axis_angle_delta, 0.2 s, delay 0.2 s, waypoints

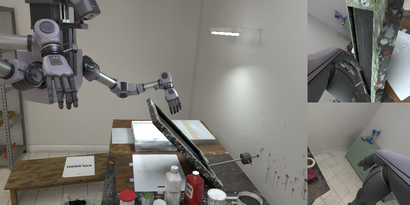R 403 -447 1440, 4 0 -100, 78 -62 3, 96, tips 15 -12 123, 26 105 124, 5 106 125, -16 106 122, -40 102 103. L 548 429 1170, 26 9 -96, -40 92 -3, 56, tips 15 -12 125, 24 -82 125, 5 -82 125, -14 -83 122, -36 -83 110. Base. Camera 879 -1090 1667, -28 92 -28, 95 30 6

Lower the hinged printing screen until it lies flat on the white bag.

right position: 0.0 0.0 0.0; rotation: 0.88 -0.39 0.27 0.1
left position: 0.1 -1.4 0.0; rotation: 0.26 -0.16 -0.95 0.5; gripper: 5.6; thumb: 0.0 0.1 0.0; index: 0.0 0.0 0.0; ring: 0.0 0.0 0.0; little: 0.0 -0.1 0.0
base: 0.0 0.0 0.0
